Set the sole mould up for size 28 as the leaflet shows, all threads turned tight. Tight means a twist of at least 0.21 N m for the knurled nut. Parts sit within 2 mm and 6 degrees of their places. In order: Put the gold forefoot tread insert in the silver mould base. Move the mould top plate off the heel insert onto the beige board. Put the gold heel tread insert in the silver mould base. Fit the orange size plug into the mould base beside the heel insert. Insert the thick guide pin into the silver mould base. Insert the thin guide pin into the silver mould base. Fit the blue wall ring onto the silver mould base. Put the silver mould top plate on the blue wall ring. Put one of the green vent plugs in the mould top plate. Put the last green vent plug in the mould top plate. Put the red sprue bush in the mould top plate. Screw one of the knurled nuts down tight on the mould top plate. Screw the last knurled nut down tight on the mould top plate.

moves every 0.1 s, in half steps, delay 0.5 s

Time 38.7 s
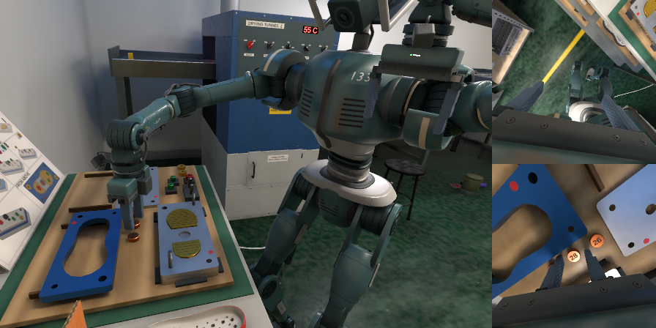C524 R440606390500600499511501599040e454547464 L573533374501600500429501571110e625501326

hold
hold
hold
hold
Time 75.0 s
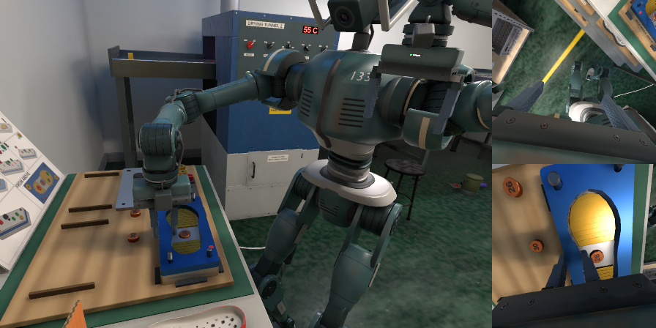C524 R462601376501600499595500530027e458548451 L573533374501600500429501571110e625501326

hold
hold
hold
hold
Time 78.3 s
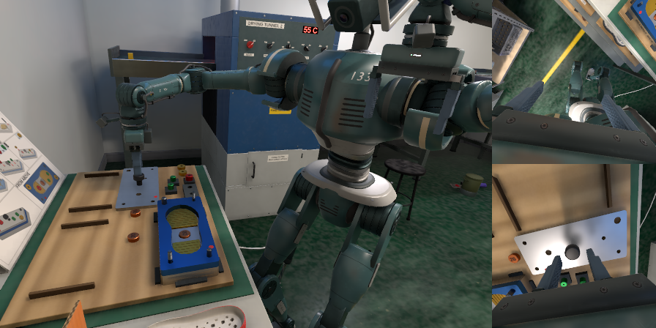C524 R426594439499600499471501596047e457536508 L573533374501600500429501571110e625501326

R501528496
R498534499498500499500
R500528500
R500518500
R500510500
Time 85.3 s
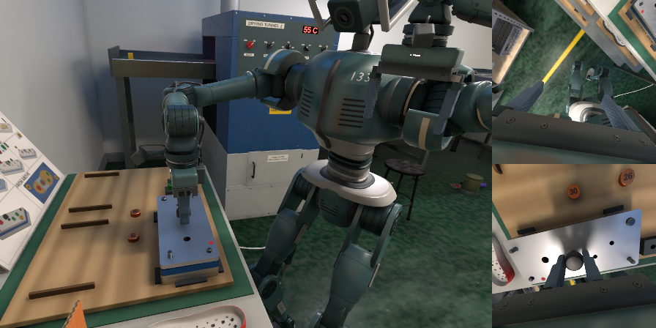C524 R472593380500600499470501595032e456544454 L573533374501600500429501571110e625502326

R500500500500500500500
R499500502
hold
hold
hold
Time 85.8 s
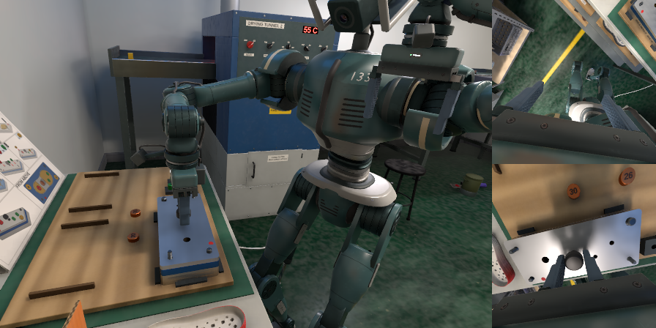C524 R472593380500600499471501596040e456544454 L573532374501600500429501571110e625501326

hold
hold
R500502500
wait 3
R500486500
R500468500
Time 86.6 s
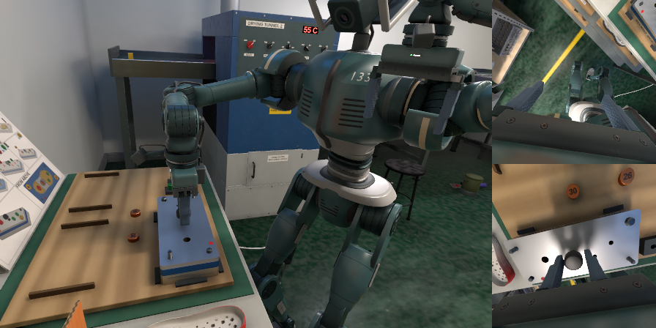C524 R472593380500600499471501596040e456544454 L573533374501600500429501571110e625502326

R497442505
R491426516500500500493
R480444549
R468472583
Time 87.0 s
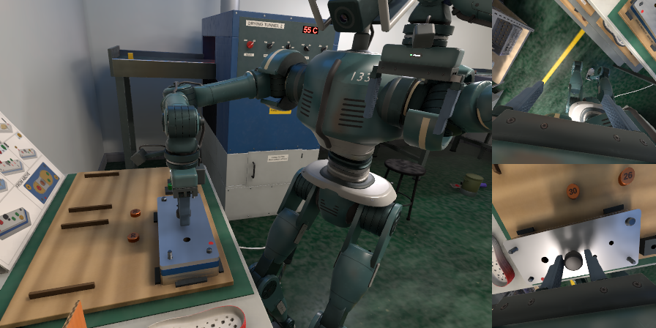C524 R472592380500600499471501596040e456543454 L573533374501600500429501571110e625502326

R461492600
R460496601
R461500603
R462502601
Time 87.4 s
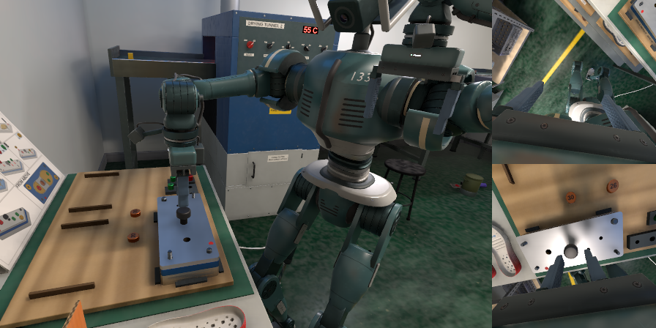C524 R470580385500600498471501596033e453538458 L573533373501600500429500571110e625502326

R461504600
R459512599
R464532588
R473554572
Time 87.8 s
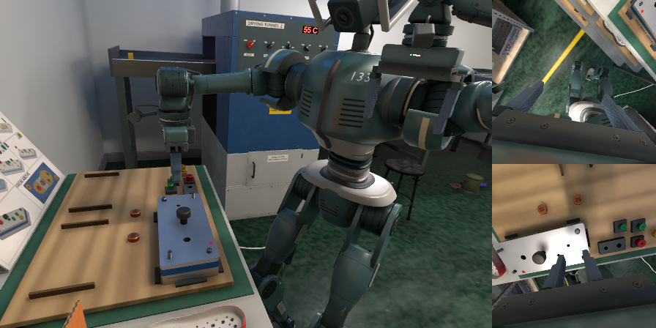C524 R461578407500600498471502596033e451537481 L573533374501600500429500571110e625502326

R482564546
R489560522
R497544508
R500528503502500501500
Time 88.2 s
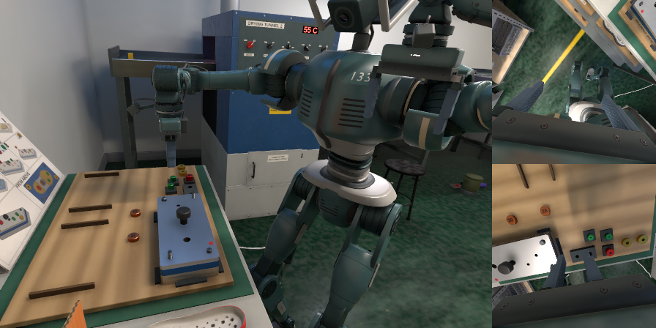C524 R453582427500600498471502596033e455536503 L573533374501600500429500571110e625502326

R500514500
R500506500
R500502500
R500502500
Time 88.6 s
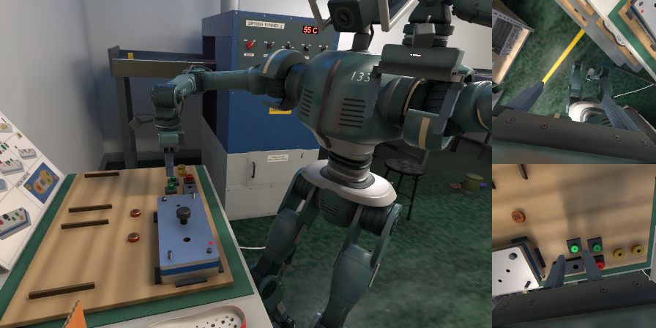C524 R451594434500600499470501596033e457537509 L573533374501600500429501571110e625502326

hold
hold
hold
R501508498
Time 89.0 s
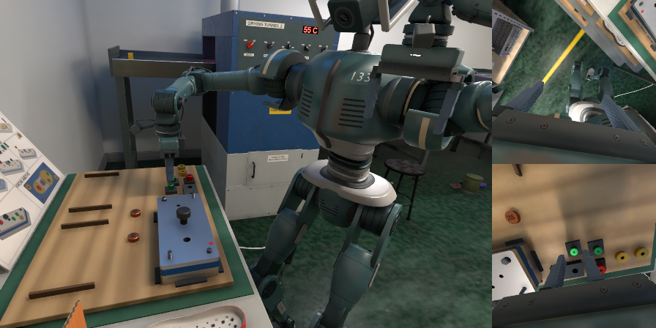C524 R450596434499600499470501596033e457538509 L573533374501600500429501571110e625502326

R503518500
R502530501500500497500
R500536500
R500530500
R500518500
R500508500
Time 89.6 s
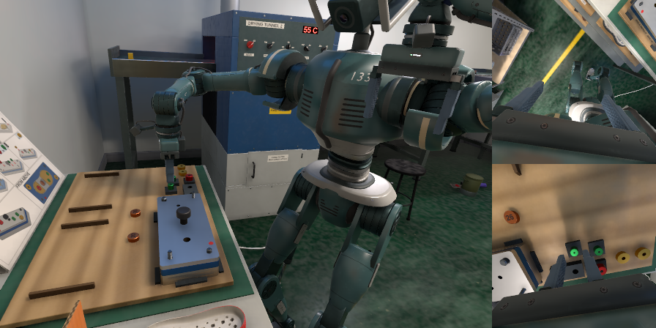C524 R451598434499600499470500596033e457539509 L573533374501600500429501571110e625502326

R500506500
hold
hold
R501500498500500500468
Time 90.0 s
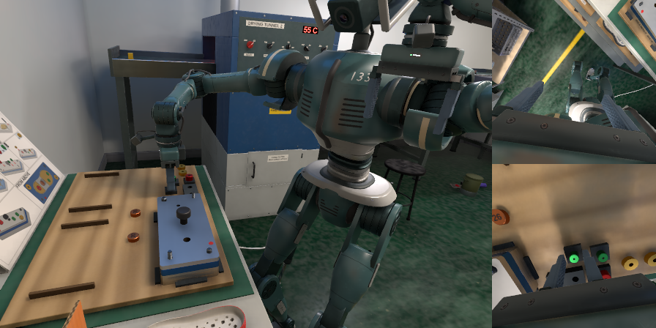C524 R451604434500600499470501596033e457540509 L573533374501600500429501571110e625502326

hold
hold
hold
hold
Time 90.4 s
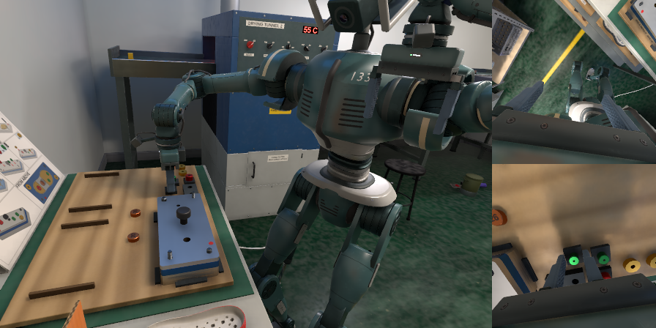C524 R451605434500600499470501596033e458540509 L573533374501600500429501571110e625502326

hold
R500486500
R500468500
R503444492
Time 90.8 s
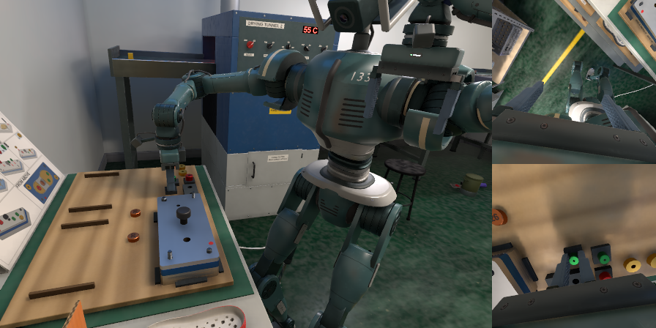C524 R451605434500600499470501596017e457541508 L573533374501600500429501571110e625502326

R508426479500502500500e490480483
R517428453500504500500
R526442430500506500500
R533466413502506501500
R536486405502506501500
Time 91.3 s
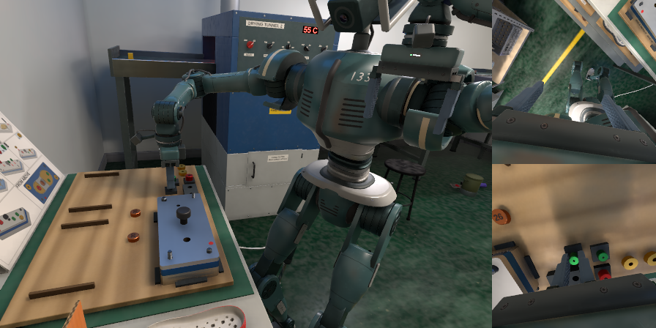C524 R451600434500600499470501596017e457539508 L573533374501600500429501571110e625502326

R536498405500506500500
R534504411498506499500
R530512428497504500500
R521520446499502502500
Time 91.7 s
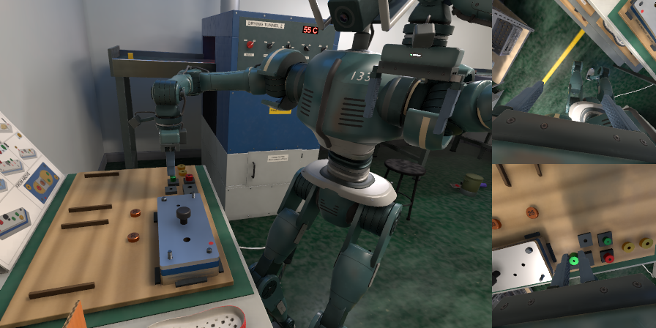C524 R455586422500600499474501596017e453538495 L573533374501600500429501571110e625501325

R510522473
R503520492
R500514500
hold
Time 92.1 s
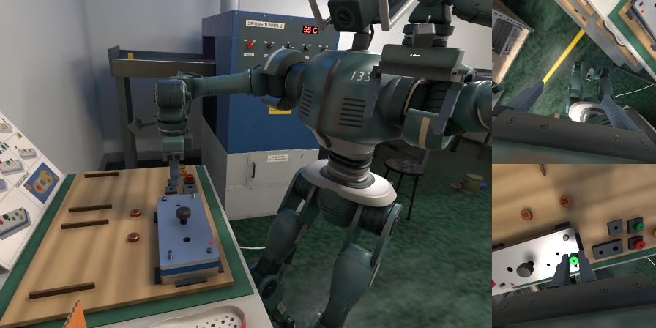C524 R463586403501600499478501597017e451541475 L573533374501600500429501571110e625501325

R500502500
hold
hold
hold
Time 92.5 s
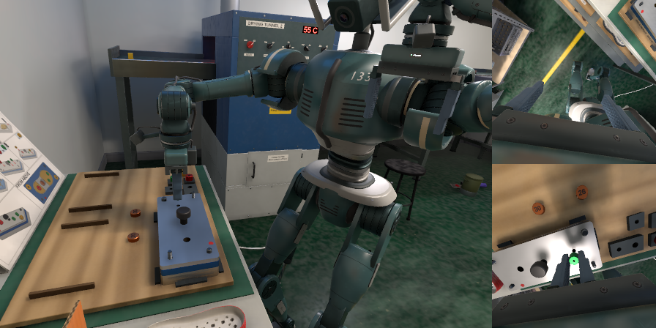C524 R465590397500600499478501598017e452543471 L573533374501600500429501571110e625501326

R500504500
R500506500
R500508500
R500508500
R500506500
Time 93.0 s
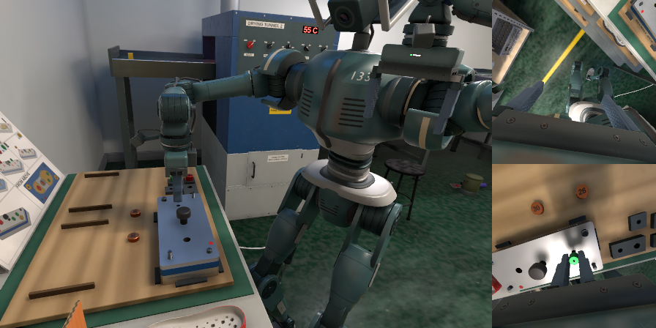C524 R465591397500600499478501598017e452543472 L573533374501600500429501571110e625501326

R499506502
R499506502
R500508500
R500512500
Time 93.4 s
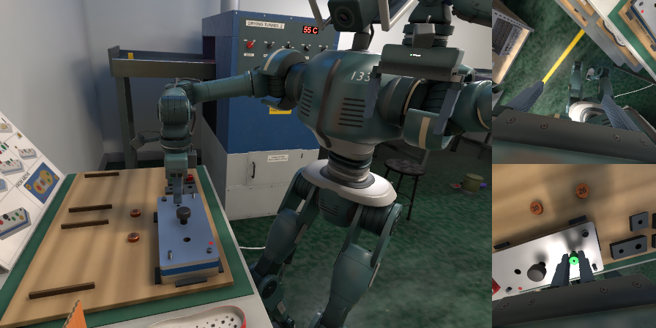C524 R465592397500600499478501598017e452544472 L573533374501600500429501571110e625501326

R500514500
R500510500
hold
hold
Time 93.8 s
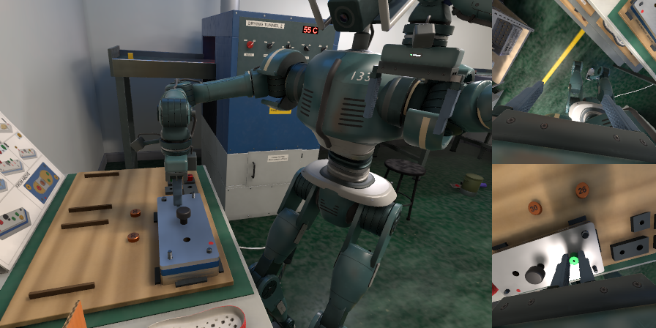C524 R465594397500600499478501598017e452544472 L573533374501600500429501571110e625501326

R500502500500500500510
hold
hold
hold
hold
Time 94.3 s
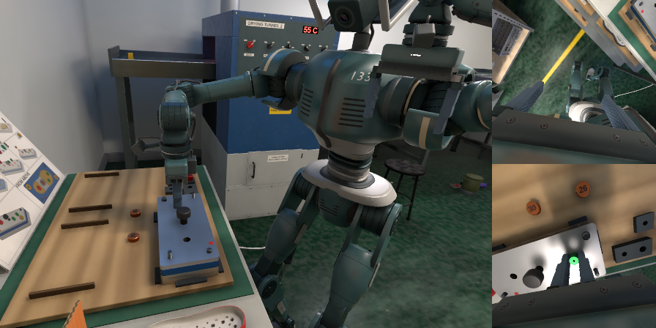C524 R465595397500600499478501598017e452545472 L573532374501600500429501571110e625501326

hold
R500486500
R500470503
R496454517
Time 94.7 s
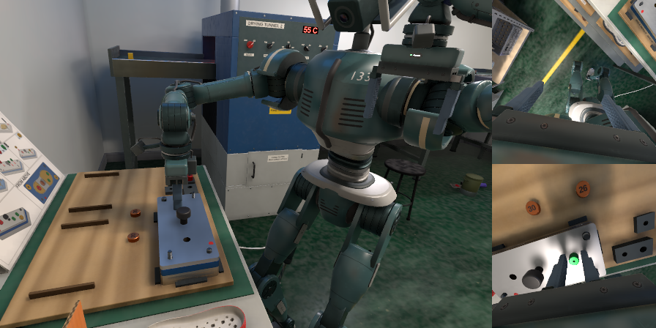C524 R465596397500600499478501598027e452545472 L573533374501600500429501571110e625501326

R487448535500500500506
R479460564500498500500
R472482588501496498500
R468496600501496498500
R470500601500494500500
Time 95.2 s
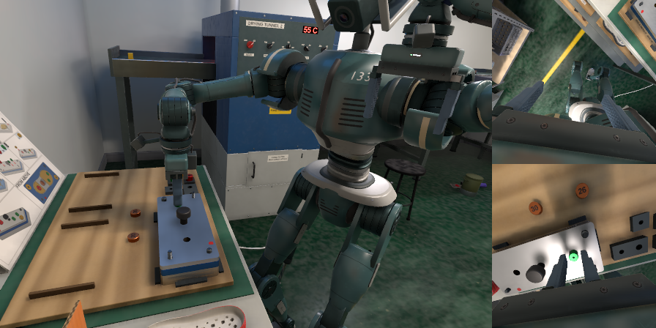C524 R464590399500600499478501598027e452543473 L573533374501600500429501571110e625501326

R470500601500494500500
R468502600500496500500
R470514597501496498500
R474524585501496498500
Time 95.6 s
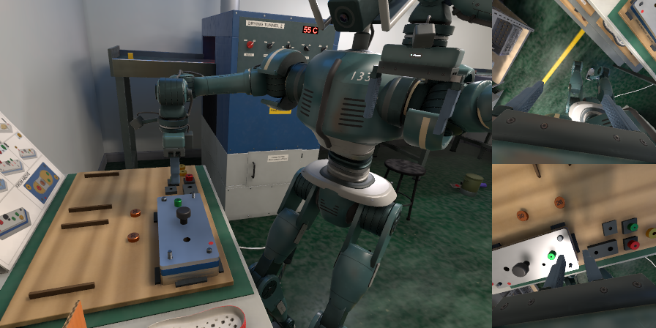C524 R459585416500600499476501597033e452539491 L573533374501600500429501571110e625501325

R480536562
R488544538502498501500
R494538518
R499526504
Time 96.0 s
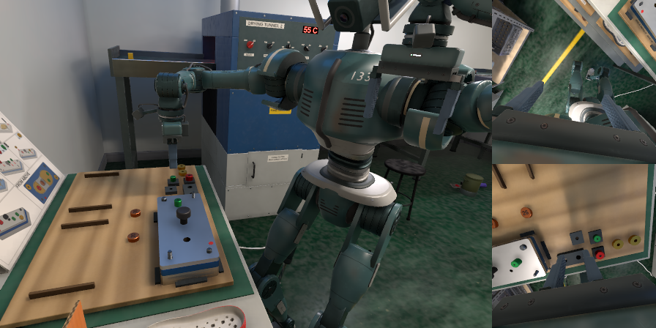C524 R452586437500600498473502596033e459535513 L573533374501600500429500571110e625501325

R500514500500500500500
R501506498
R500502500
R500502500
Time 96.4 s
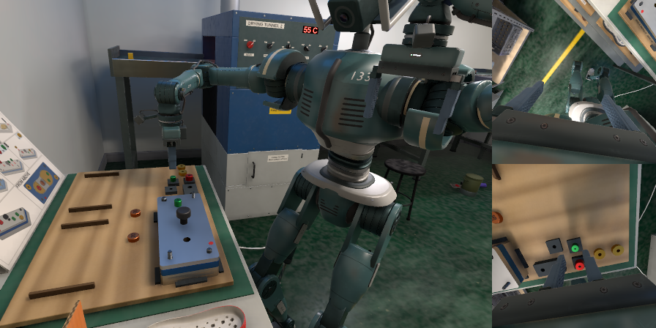C524 R449594446500600499471501596033e463533521 L573533374501600500429501571110e625501325

hold
hold
hold
R501508498
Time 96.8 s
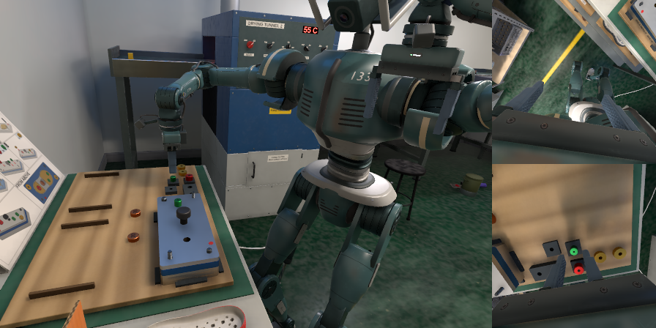C524 R449596446500600499471501596033e463533521 L573533374501600500429501571110e625501326

R501518498
R500530500
R500536500
R500528500500498500500
R500518500
R500510500
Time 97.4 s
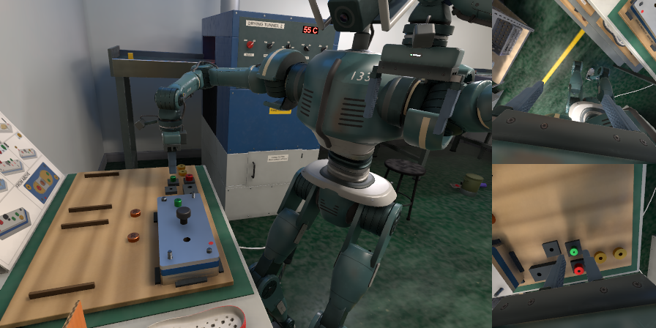C524 R449597446500600499471501596033e463534520 L573533374501600500429501571110e625501326

hold
R500502500
R500500500500500500467
hold
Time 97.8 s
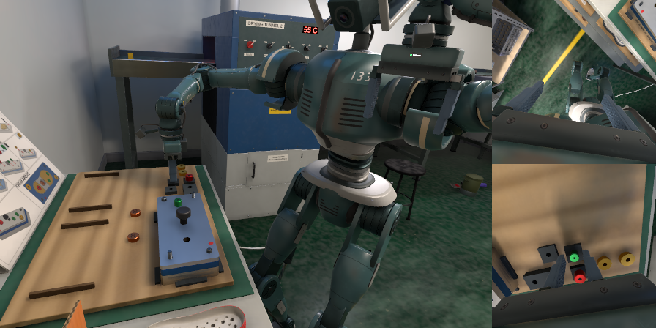C524 R449603446500600499470501595033e463535520 L573533374501600500429501571110e625501326

hold
hold
hold
hold
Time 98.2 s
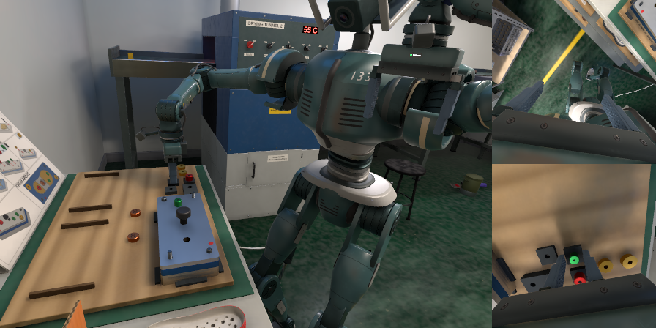C524 R449604446500600499470501595032e463536519 L573533374501600500429501571110e625501326

R500488500
R500472500
R503446492500496500500
R508426481500490500500
R519426457500484500500e478492465
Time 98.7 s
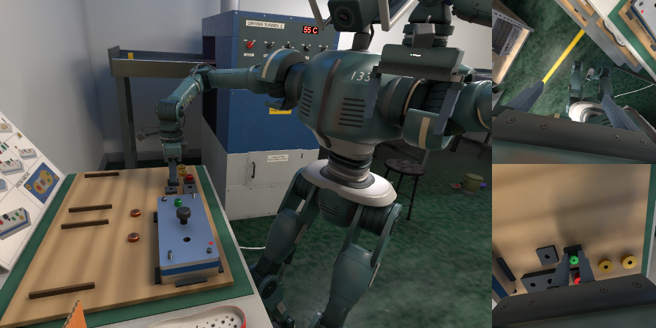C524 R449604446500600499470501595017e463536519 L573533374501600500429501571110e625501326

R528442434500482500500e467502440
R534464414500480500500
R537486406500480500500
R539496405500478500500
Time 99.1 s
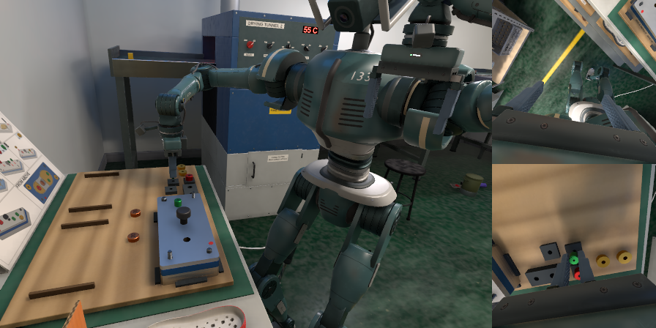C524 R450596445500600499468501595017e462534519 L573532374501600500429501571110e625501326

R540500406500478500500
R541502404500478500500
R540502403498480499500
R537502406497482500500
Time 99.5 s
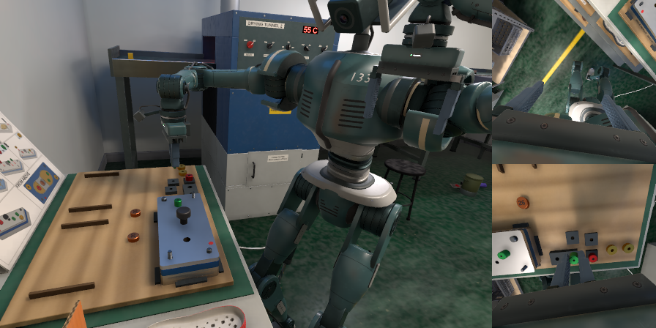C524 R456585430500600499455501589017e455536503 L573532374501600500429501571110e625502326

R536506415499484502500
R530512430500488500500
R522518449498492499500
R510520473497496500500
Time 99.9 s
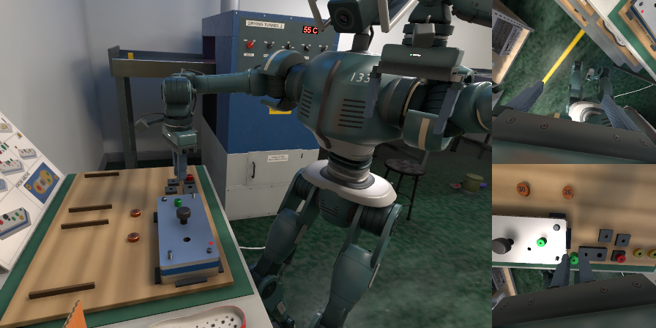C524 R465585410500600500441500581017e451540481 L573532374501600500429501571110e625502326

R503518492
R500514500
hold
R500504500
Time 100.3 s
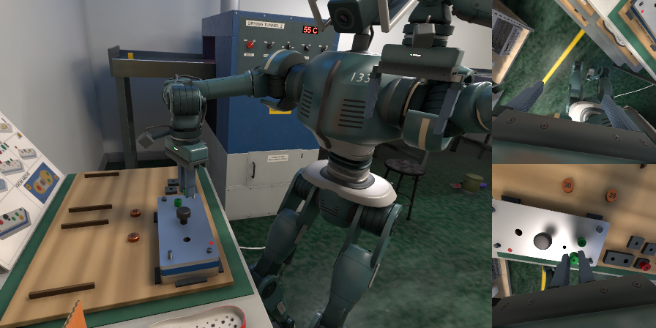C524 R472587393500600500433500574017e453542464 L573533374501600500429501571110e625502326

hold
hold
hold
R499504502
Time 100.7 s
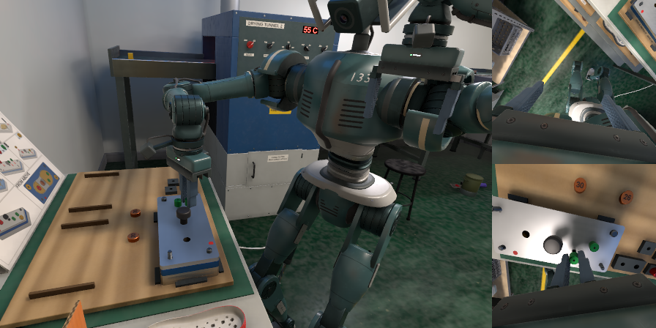C524 R473590391500600498432501574017e453543464 L573533374501600500429501571110e625502326

R499508502501498498500
R502512501
R502512501
R500510500
R500508500
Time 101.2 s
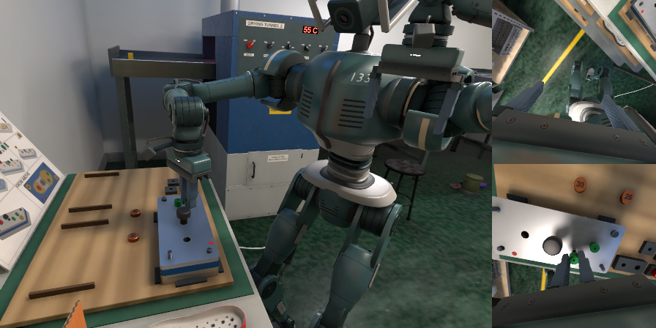C524 R473591391500600498432501574017e453543464 L573533374501600500429501571110e625502326

R500510500
R500510500
hold
R500502500
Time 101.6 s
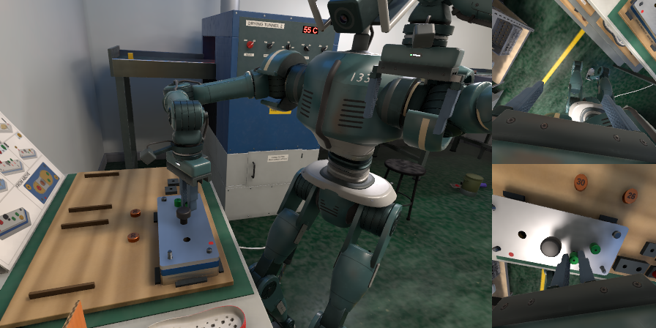C524 R473593391501600499432501573017e453544464 L573533374501600500429501571110e625502326

hold
hold
R500502500500500500510
hold
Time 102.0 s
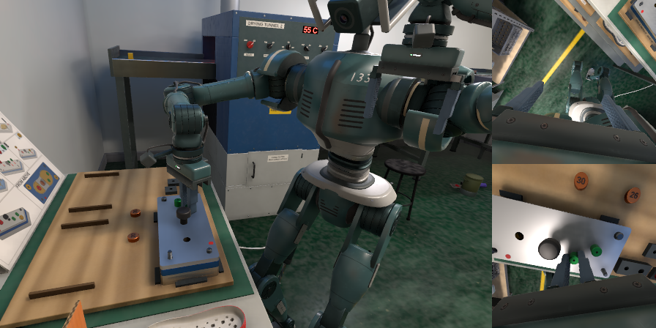C524 R473595391501600499432501573017e453545464 L573533374501600500429501571110e625502326

hold
hold
hold
hold
R500486500
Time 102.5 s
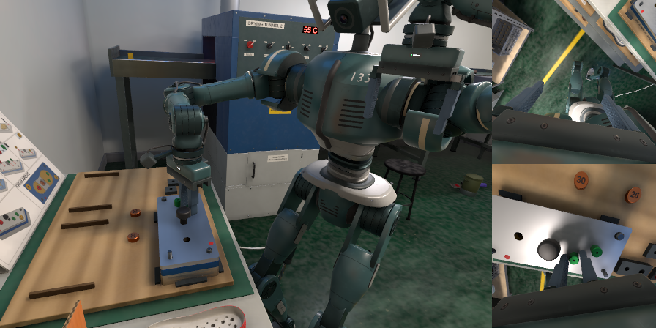C524 R473595391501600499432501573027e453545464 L573533374501600500429501571110e625502326

R499472502
R497454515
R493446534502502501500
R487460562
R483482589500502500512
R482496600
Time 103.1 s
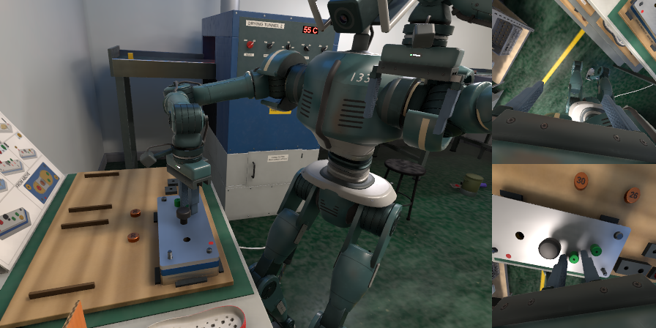C524 R473592391501600499432501573027e453544464 L573533374501600500429501571110e625502326

R481498602501502498500
R481500602501504498500
R481500602
R481502602
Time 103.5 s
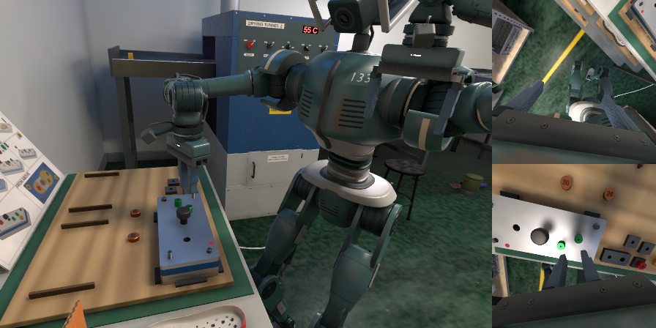C524 R470584404500600499433501574031e451540476 L573533374501600500429500571110e625502326

R481504599502502501500
R481514595
R484526584501502498500
R489538561
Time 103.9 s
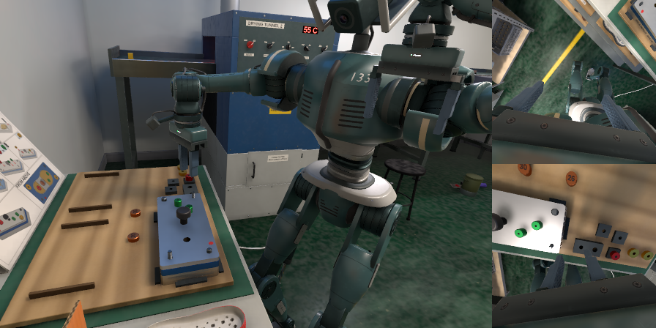C524 R466584426500600499434501575039e454537500 L573533374501600500429500571110e625502326

R494544535500502500500
R497538515
R499524504
R500512500
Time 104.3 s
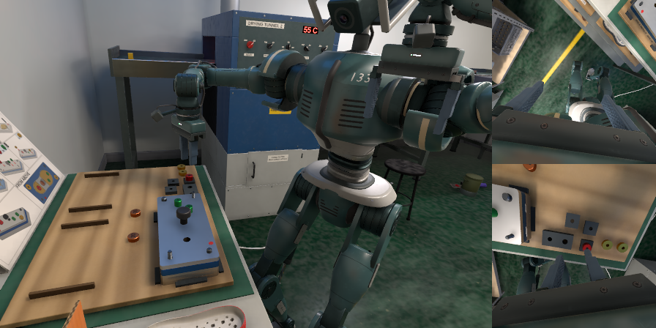C524 R462587446500600499435501576039e463532521 L573533374501600500429500571110e625502326

R500506500
hold
R498502499
hold
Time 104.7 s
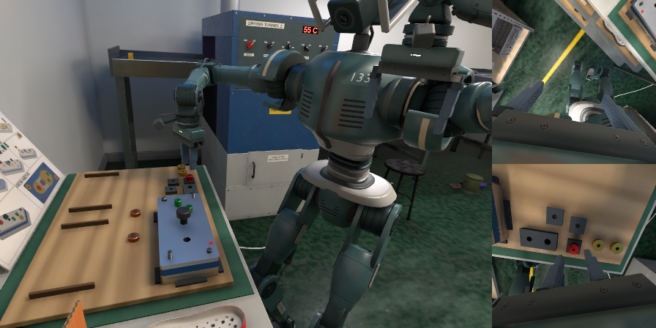C524 R461595451500600499436501577039e466531526 L573533374501600500429501571110e625502326

hold
hold
R501508498
R500518497
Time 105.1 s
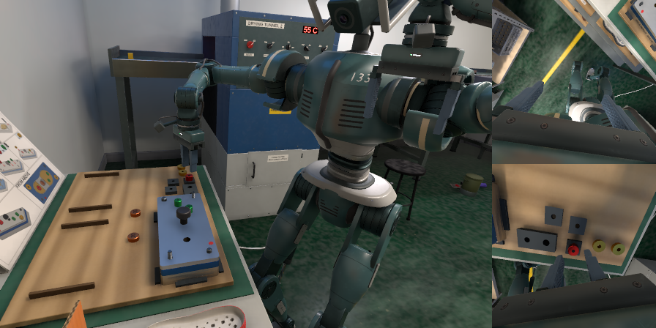C524 R461596451500600499436501577039e466532525 L573533374501600500429501571110e625502326

R500530497
R500536500
R502530501
R500518500
R500510500
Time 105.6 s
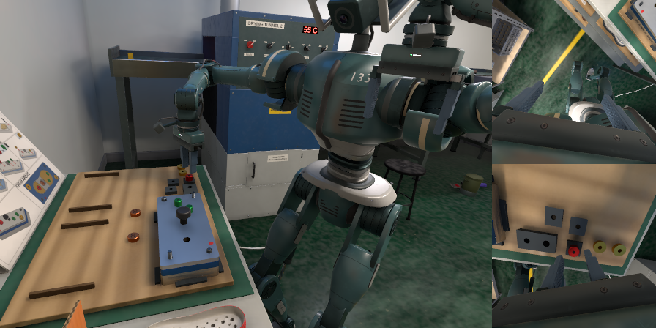C524 R461598450500600499436501577039e466532525 L573533374501600500429501571110e625502326

hold
R500502500
R500500500500500500461
hold
